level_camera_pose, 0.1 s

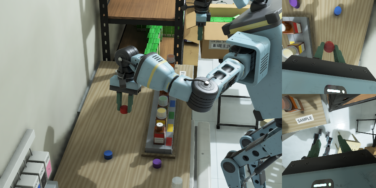R 281 922 1918, 1 100 0, 11 0 99, 56. L -72 954 1347, -7 98 -19, -94 0 34, 31. Base. Camera 1102, 0 55 83, 100 1 0
R570730729501600500511500599056 L482739587493598481406500534031 B500500500

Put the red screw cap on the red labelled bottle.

L497735578501598481400501497025
